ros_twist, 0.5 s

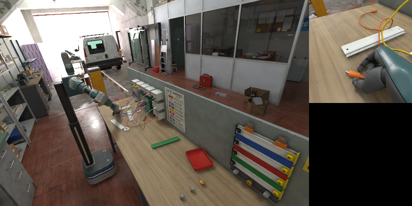R 361 -99 874, -39 43 -81, 76 65 -2, 9, tips 16 30 124, 16 63 125, 6 44 72, -9 40 63, -21 39 57. Base. Camera 80 -1814 1763, 40 80 -44, 86 -49 -11

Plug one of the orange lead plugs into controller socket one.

twist: {linear: {x: -0.001, y: 0.000, z: 0.000}, angular: {x: 0.00, y: 0.00, z: 0.00}}
gripper: {position: 0.000}
thumb: {thumb_x: -0.002, thumb_y: 0.013, thumb_z: 0.000}
index: {index_x: 0.001, index_y: -0.012, index_z: 0.000}
middle: {middle_x: 0.000, middle_y: 0.000, middle_z: 0.006}
ring: {ring_x: 0.000, ring_y: 0.000, ring_z: 0.006}
little: {little_x: 0.000, little_y: 0.000, little_z: 0.004}
cmd_vel: {linear: {x: 0.000, y: 0.000}, angular: {z: 0.000}}
